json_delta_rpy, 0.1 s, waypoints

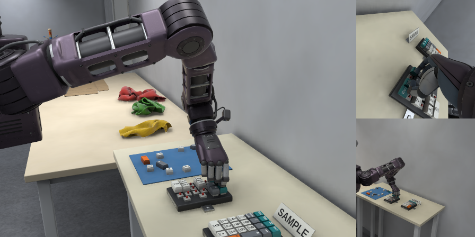R 458 -232 31, 2 6 -100, -23 -97 -6, 12, tips 14 22 91, 14 56 93, 6 37 62, -8 33 54, -18 33 49. Base. Camera -20 -859 428, 50 82 -29, 85 -53 -4

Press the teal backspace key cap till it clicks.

{"arm": {"position": {"x": 5.5, "y": 73.3, "z": 6.4}, "rotation": {"roll": -3.2, "pitch": 1.1, "yaw": 3.2}, "grip": 0.16, "thumb": {"thumb_x": 0.0, "thumb_y": -0.3, "thumb_z": -0.8}, "index": {"index_x": 0.1, "index_y": 1.2, "index_z": -0.2}, "middle": {"middle_x": 0.0, "middle_y": 0.0, "middle_z": -0.4}, "ring": {"ring_x": 0.0, "ring_y": 0.0, "ring_z": 0.1}, "little": {"little_x": 0.1, "little_y": 0.0, "little_z": 0.1}}, "base": {"forward": 0.6, "left": -0.6, "turn_left": 0.0}}
